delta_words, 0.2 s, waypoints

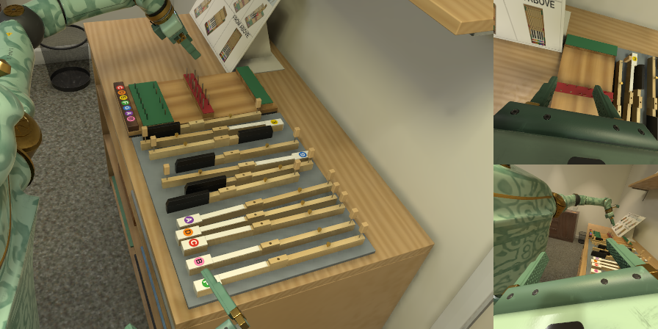R -41 573 319, -52 7 85, 78 -38 50, 110. L -83 655 1127, 56 80 23, 36 1 -93, 68. Base. Camera 814, 7 69 72, 99 -10 0

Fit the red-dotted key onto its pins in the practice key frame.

R right 0 L right 19 down 5 near 47 close 32 B500500500
